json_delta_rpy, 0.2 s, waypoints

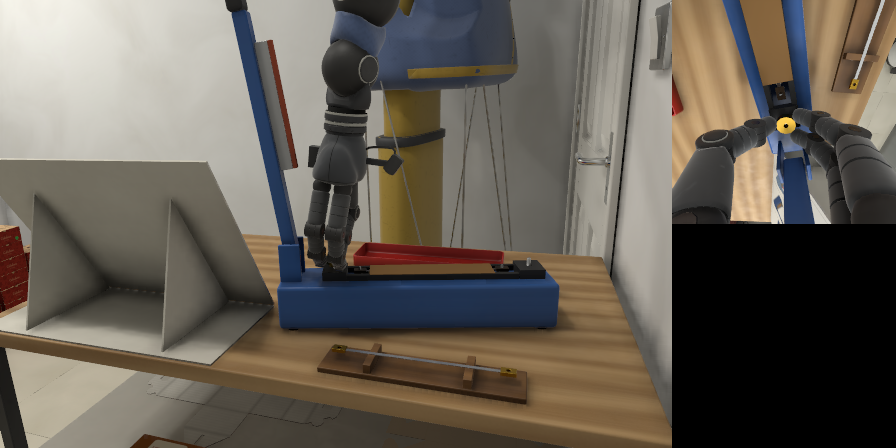R 255 -1003 110, -12 -4 -99, 29 -96 1, 19, tips 0 -21 177, 15 21 178, -15 20 178. Base. Camera 694 -1597 356, -57 78 -27, 81 58 -4

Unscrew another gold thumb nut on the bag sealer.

{"arm": {"position": {"x": 0.4, "y": 0.0, "z": 0.3}, "rotation": {"roll": -0.3, "pitch": 0.1, "yaw": -8.8}, "grip": 0.10, "thumb": {"thumb_x": 0.0, "thumb_y": 1.3, "thumb_z": -0.1}, "index": {"index_x": 0.0, "index_y": -3.9, "index_z": 0.5}, "middle": {"middle_x": 0.0, "middle_y": -3.2, "middle_z": 0.0}}}
